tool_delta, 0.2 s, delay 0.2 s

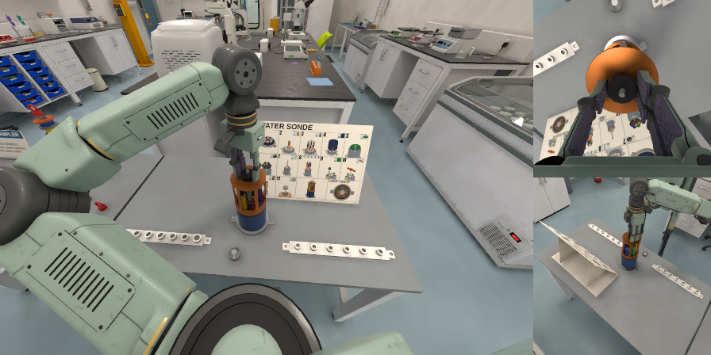R -52 332 352, 0 100 0, -87 0 50, 38. Base. Camera 581, 0 71 71, 100 0 0

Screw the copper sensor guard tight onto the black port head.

R500500500500500505491 B500500500
